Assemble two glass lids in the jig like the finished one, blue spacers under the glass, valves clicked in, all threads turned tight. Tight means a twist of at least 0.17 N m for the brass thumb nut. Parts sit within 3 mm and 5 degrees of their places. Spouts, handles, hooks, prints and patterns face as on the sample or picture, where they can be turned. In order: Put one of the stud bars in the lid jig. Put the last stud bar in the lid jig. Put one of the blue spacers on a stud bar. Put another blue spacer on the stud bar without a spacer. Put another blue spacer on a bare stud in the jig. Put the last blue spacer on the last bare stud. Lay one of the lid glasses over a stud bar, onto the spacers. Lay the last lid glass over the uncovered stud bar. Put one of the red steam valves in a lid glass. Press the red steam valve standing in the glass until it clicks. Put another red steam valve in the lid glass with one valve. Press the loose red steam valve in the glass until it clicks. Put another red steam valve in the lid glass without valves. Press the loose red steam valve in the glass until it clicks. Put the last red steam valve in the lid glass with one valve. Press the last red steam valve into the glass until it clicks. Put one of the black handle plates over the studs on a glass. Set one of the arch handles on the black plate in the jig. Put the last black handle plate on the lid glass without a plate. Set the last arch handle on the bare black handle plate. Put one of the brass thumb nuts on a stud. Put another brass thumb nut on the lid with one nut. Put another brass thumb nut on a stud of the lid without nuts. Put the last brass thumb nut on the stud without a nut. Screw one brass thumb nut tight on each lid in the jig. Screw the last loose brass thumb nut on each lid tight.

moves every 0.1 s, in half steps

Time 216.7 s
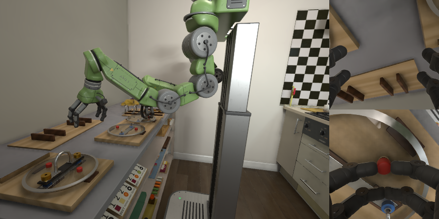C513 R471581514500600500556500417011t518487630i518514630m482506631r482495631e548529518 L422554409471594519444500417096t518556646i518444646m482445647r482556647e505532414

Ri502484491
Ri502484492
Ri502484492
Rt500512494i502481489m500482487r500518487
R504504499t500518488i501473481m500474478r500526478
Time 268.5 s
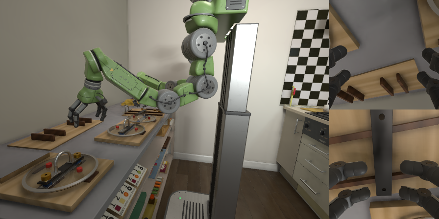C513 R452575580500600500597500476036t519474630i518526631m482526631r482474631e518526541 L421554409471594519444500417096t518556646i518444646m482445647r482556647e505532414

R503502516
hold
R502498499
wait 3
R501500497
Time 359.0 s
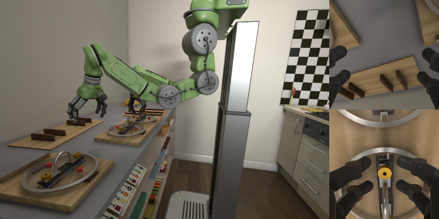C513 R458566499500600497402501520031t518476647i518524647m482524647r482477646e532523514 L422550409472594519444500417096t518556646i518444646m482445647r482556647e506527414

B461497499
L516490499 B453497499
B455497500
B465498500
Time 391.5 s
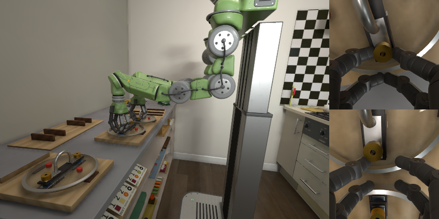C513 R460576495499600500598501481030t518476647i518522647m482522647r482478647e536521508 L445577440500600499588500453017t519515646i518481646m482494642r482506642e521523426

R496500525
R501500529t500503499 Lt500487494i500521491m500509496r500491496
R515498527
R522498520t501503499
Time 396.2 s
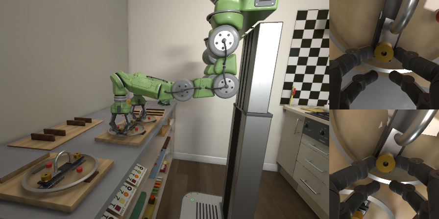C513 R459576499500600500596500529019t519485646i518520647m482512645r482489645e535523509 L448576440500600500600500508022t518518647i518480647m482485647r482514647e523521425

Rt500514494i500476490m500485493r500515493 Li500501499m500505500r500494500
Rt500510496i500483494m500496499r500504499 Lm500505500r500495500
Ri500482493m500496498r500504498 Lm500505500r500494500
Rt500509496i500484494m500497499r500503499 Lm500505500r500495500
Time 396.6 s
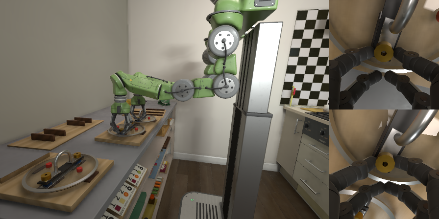C513 R459577499500600500596500529018t519485646i518519647m482506643r482494643e536523509 L448576440500600500600500508022t518518647i518480647m482491647r482508647e524521425

Rt500505498i500491497m500503501r500497501 Li500501500m500505500
Rt500504498i500492497m500504501r500496501 Lt500492497i500513495m500511494r500489494
Lt500484493i500523490m500521487r500479487
Rt500506498i500490497m500501500r500499500 Lt500484493i500524490m500521487r500478486
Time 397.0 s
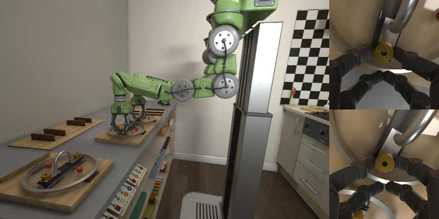C513 R459577499500600500596500529019t519484646i518519646m482510643r482491643e536523509 L448577440500600500600500508019t518517646i518482646m482494646r482505646e524521425

R500498500500520500500t500508497i500488496m500497499r500502499 L501498502500512500500r500479488
R496498499500548500500t500509497i500487496m500496499r500504499 L499496503500528500500
R491498499500564500500m500496499r500504499 L497496503500536500500t500484494i500524490m500522488r500478487
R492498501500564500500 L497496503500536500500t500481491i500529486m500527484r500473483
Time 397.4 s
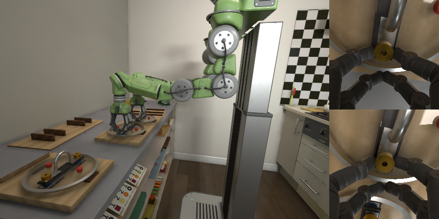C513 R458577499500600500600500507019t518484646i518519646m482507643r482493643e534521509 L447577440500600500600500495018t518516645i518482646m482494645r482504646e523521426

R496498501500544500500t500508497m500499500r500501500 L499496503500526500500t500477489i500534482m500531480r500469479
Rt500509497i500485495m500498499r500503499 Lt500474487i500537479m500534476r500466475
R502498499499504503500t500510496i500483494m500496498r500504498 Lt501472484i500541475m500538472r500462471
Rt500511495i500482493m500494497r500506497 Lt501469482i500544471m500541467r500459466
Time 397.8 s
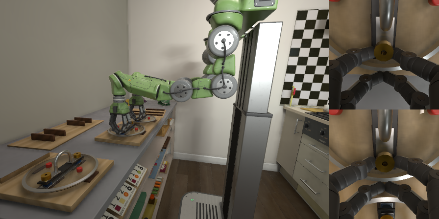C513 R457577499500600501598500481019t518484646i518519647m482507643r482493643e534520509 L446577440500600499598500481016t518515646i518483646m482495645r482504645e522521426

R504498499500500500500t500512495i500481492m500493497r500506497
Rt500513494i500479491m500492496r500508496 Lm500540468
Rt500514494i500479491m500491496r500509496
R503498501500502500500 L502496506500504500500
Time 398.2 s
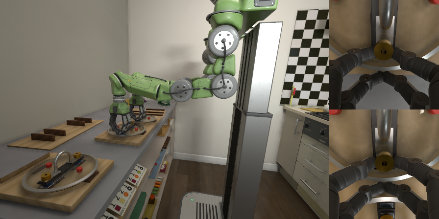C513 R457577499500600501598500481018t518484646i518518646m482506642r482494642e534520509 L446577439500600499598500481015t518514645i518483646m482495645r482504645e522521426

R499498503500526500500t500515494i500478491 L500496506500524500500
R495498504500556500500 L496498508503546501500
R495498504499550503500 L499498509503540501500
R499498503499524503500 L503496508500520500500
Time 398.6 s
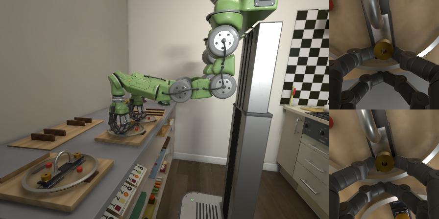C513 R456577499500600501590500455018t518484646i518518646m482506642r482494642e533518509 L445577440499600500592500460014t519514645i518483646m482495645r482504645e521522426

R502496499
Rt501514494i499479491m500492496r500508496
R503498501500500500500t501512495i499482493m500493497r500507497 Lt500475486i500538477m500536474r500464473
Rt500505498i500492498m500497499r500503499 Lt500489495i500518493m500517491r500483491
Rt499500500i500501500m500501500r500499500 Lt500501500i500500501m500500501r500500501
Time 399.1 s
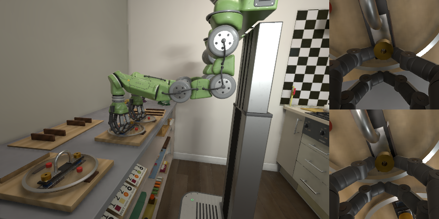C513 R456577499500600501588501453019t518484646i518518646m482506642r482494643e533518509 L445577440500600499591500458015t519514645i518483646m482495645r482504645e521522426

Rt500499500m500501500r500499500 Lt500501500i500499500m500499500r500501500
Rt500499500i500502500m500502500r500498500 Lt500501500i500499500m500499500r500501500
R503498501t500498500i500502500m500502500r500498500 Lt500501500i500499499m500499499r500501499
Rt500496500i500504500m500504500r500496500 Lt500504499i500498499m500496499r500504499
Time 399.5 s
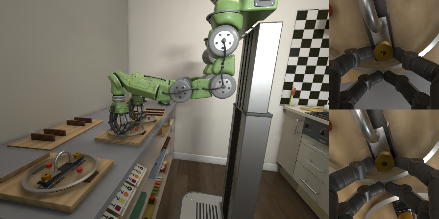C513 R456576499500600501588501453023t518481647i518521647m482508643r482492643e533518509 L445576440500600499590500457022t518517646i518479647m482492646r482507646e521522426

Ri500503500 Lt500508500i500495499m500488500r500512500
Rt500498500i500501500m500507502r500493502 Lt500508501i500494500m500487501r500514501
Ri500499500m500508503r500491503 Lt500503501i500496500
R502498499500498500500m500508503r500491503 L502498499500498500500t500499501i500500501
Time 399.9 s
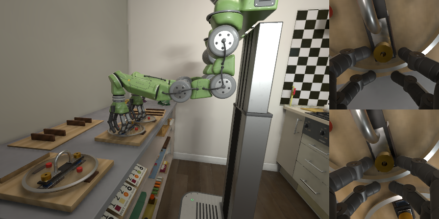C513 R456576499500600501588501453029t518478647i518523647m482515644r482485644e533518509 L445576441500600499590500457035t518525646i518474646m482480646r482519647e521522426

R506498498500474500500m500506502 L506498500500476500500t500497500i500503500r500503500
R512500498500444500500m500504501r500496501e500502500 L510498499500448500500i500504500e506502498
R516500499500426500500m500503501 L514498497500434500500i500503500m500499500
R516498499500424500500t500502500i500498500m500499501r500501501 L515498499501432502500t500499500i500501500m500501500r500498500
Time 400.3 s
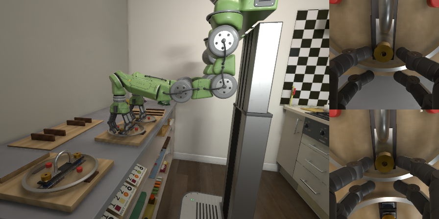C513 R457576499500600500599500485028t518478647i518522647m482521646r482479646e534519509 L447576440500600499599500487029t518522646i518477646m482479646r482522647e522522426

R511498501500448500500t500505500i500495500m500496500r500504500 L511500501500452500500t500495500i500504500m500505500r500495500
R504500501500478500500t500505500i500495500m500495500r500505500 L504498501500480500500i500505500r500495500
R503500501t500505500i500495500m500494500r500505500 Lt500495500m500505500r500495500
Rt501500500i500499500m500495500r500505500 Lt500495500i500499500m500505500r500495500
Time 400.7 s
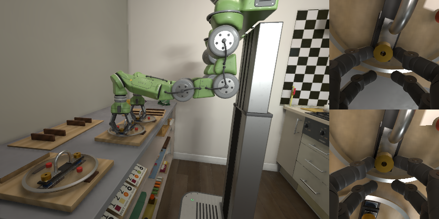C513 R458576499500600500600500509021t518482647i518519647m482517647r482483647e535520509 L448576440500600500600500508021t518517646i518480647m482483646r482517647e523521426

Rm500495500r500505500 Lm500505500r500495500
Rm500495500r500505500 Lt500501500m500505500r500495500
Rm500495500r500505500 Lm500505500r500495500
Rm500495500r500505500 Lm500505500r500495500
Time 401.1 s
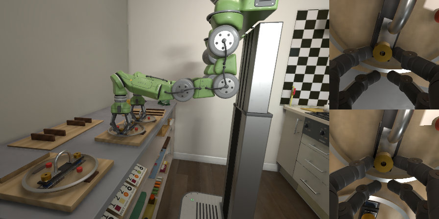C513 R458576499500600500600500509022t519481647i518519647m482511647r482489647e535520509 L448576440500600500600500508023t518517647i518478647m482489647r482511647e523521426

Rm500494500r500505500 Lm500505500r500494500
Rm500495500r500505500 Lm500505500r500494500
Rt500511496i500485494m500487493r500513493 Lt500496499i500505499m500505498r500495498
Rt500522490i500469485m500473483r500527483 Lt500482493i500525490m500522487r500478487
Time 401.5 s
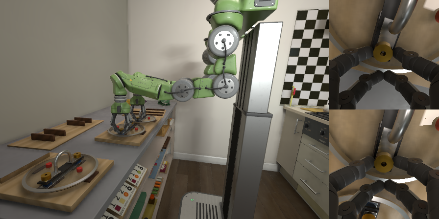C513 R458576499500600500600500509020t519482647i518518647m482506647r482494647e535520509 L448576440500600500600500508022t518517647i518479647m482493647r482506647e523521426

Rt500525487i500464480m500468477r500532477 Lt500496500i500503500m500503500r500498500
Rt499526487i500463479m500467477r500533477 Lt500492497i500512496m500513494r500487494
Rt499528485i500460476m500464473r500535474 Lt500480490i500529486m500529482r500470482
Rt499531482i500457471m500461468r500538469 Lt500469481i500544472m500542466r500457465
R500498500500512500500t500532481i500456470r500539468 L500498500500512500500t500469481i500544471m500542465r500457464
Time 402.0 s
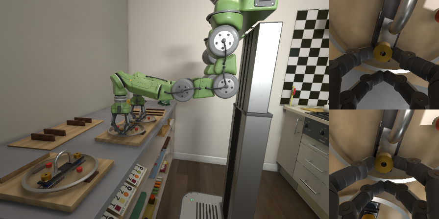C513 R458577499500600500600500508016t519484646i518516646m482504645r482495645e535520509 L448576440500600500600500508016t518514646i518482646m482495646r482504646e523521426

R498498501500526500500 L498498501500528500500t500469481i500544471m500543465r500457464
R496496501500536500500t500531482m500461468r500539469 L496498501500536500500
R496496501501538502500 L496498501500536500500
R498496501501526502500 L499496503500526500500m500542466
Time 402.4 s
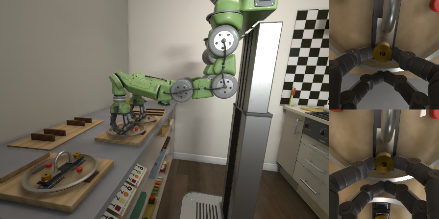C513 R457577499500600500599500489015t518485645i518516646m482504645r482495645e534519509 L447577440500600499599500488015t519513645i518482646m482495646r482504646e522522426

hold
L503498501
hold
hold
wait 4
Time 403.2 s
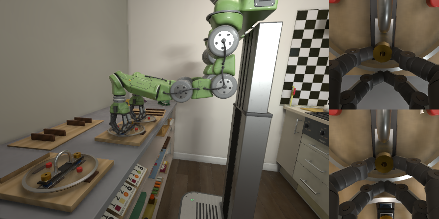C513 R457577499500600500598500482015t518485645i518516646m482504645r482495645e534519509 L446577440500600499598500481015t518513645i518482646m482495646r482504646e522522426

R499494503500528500500 L499498503501528502500
R495494504500552500500 L497498503501550502500
R496496501500540500500 L497496503500538500500
L501496504500516500500
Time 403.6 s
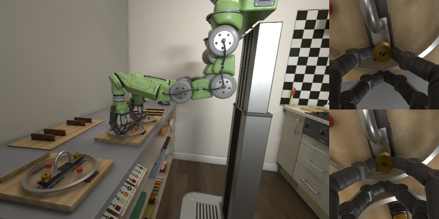C513 R456577499500600500591500459015t518485645i518516646m482504645r482495645e533517509 L445577440500600500591500459015t519513645i518482646m482495646r482504646e521523426

hold
hold
R503496501t501524488i499465480m500468478r500531479 Lt500477487i500536480m500534476r500465475
Rt500509497i500487495m500488494r500512494 Lt500492497i500514496m500513494r500487494
Rt500499500i500500501m500501500r500500501 Lt500501500i500500501m500500501r500501500
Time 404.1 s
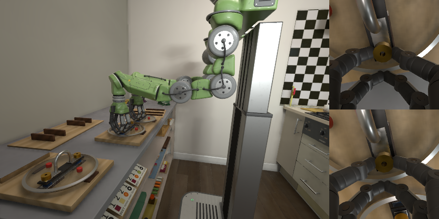C513 R456576499500600500591500459017t517484646i518517646m482505645r482495645e533517509 L445576440499600500591500458017t519514646i518481646m482495646r482505647e522523426

Rt500499500i500501500r500499500 Lt500501500i500499500m500499500
Rt500498500i500501500m500501500r500499500 Lt500501499i500498499m500499499r500501499
Rt500498499i500501499m500501499r500498499 Lt500501499i500498499m500498499r500501499
Rt500495500i500505500m500506500r500493500 Lt500505500i500495500m500493500r500506500
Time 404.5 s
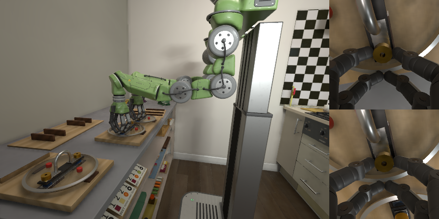C513 R456576499500600500591500458022t518481646i518519646m482508645r482492645e533517509 L446576441499600500590500457022t519517645i518478646m482492646r482508646e521523426

Rt501494500i500506499m500513500r500487500 Lt500509501i500493500m500486500r500513500
Rt501496501i500504500m500513501r500488501 Lt500507501i500495500r500513500
Rt501499501i500501500r500491501 Lt500502501i500499500r500510500
R504498501500496500500t500502501i500498501m500505501 L502500499500496500500t500498500i500502500
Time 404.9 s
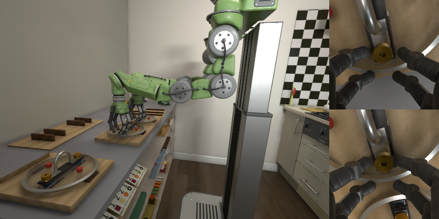C513 R456576499500600500591500458031t518476647i518524646m482520646r482480646e533517509 L446576441499600500591500458034t519523646i518474646m482479646r482521646e521523426

R506498500500472500500t500502500i500498500 L506500498500472500500t500498500i500504500
R509498497500446500500 L509498497500444500500i500504500
R514498497500432500500 L512498498500430500500
R515500499500432500500t500503500i500497500m500497500r500502500 L513498500500434500500t500498500m500502500r500497500
